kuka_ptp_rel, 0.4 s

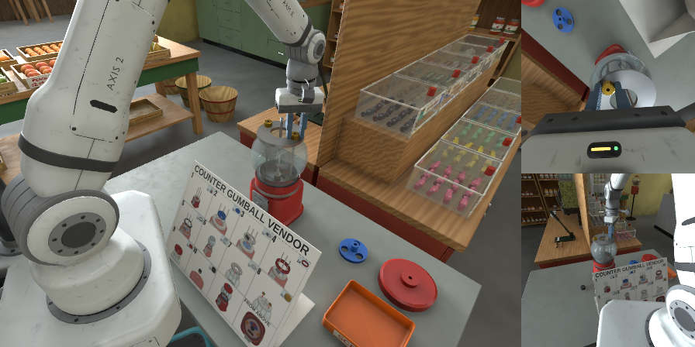R joints -22 29 101 1 51 127, 558 198 331, 0 1 -100, -96 28 1, 24. Torso joints 599. Base. Camera 191 -361 722, 34 70 -63, 91 -42 2

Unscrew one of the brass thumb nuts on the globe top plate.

PTP_REL {A1 -0.02, A2 -0.06, A3 0.07, A4 -0.07, A5 -0.08, A6 -51.29}
GRIP(0.5)
